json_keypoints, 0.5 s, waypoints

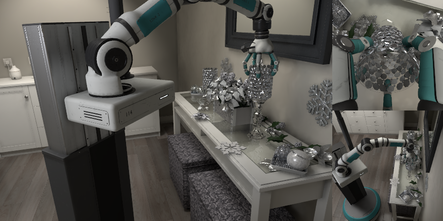R 367 645 326, 4 7 -100, -5 100 7, 95, tips 0 -56 147, 53 -18 147, 33 45 147, -33 45 147, -53 -17 147. Camera 626 -556 558, -52 79 -33, 84 53 -5
{"arm": {"points": [362.7, 636.8, 445.5, 370.2, 587.4, 322.1, 364.4, 702.5, 329.7], "thumb": [0.0, -56.4, 146.7], "index": [52.8, -17.6, 147.0], "middle": [32.5, 44.6, 146.7], "ring": [-32.7, 44.9, 146.8], "little": [-52.9, -17.2, 146.9]}}

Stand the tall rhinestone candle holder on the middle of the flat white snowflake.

{"arm": {"points": [362.4, 636.9, 444.0, 369.4, 597.0, 321.3, 364.6, 692.7, 327.4], "thumb": [0.0, -29.0, 140.2], "index": [16.9, -4.2, 134.9], "middle": [9.5, 14.0, 134.2], "ring": [-9.8, 14.0, 135.2], "little": [-16.0, -4.7, 135.0]}}
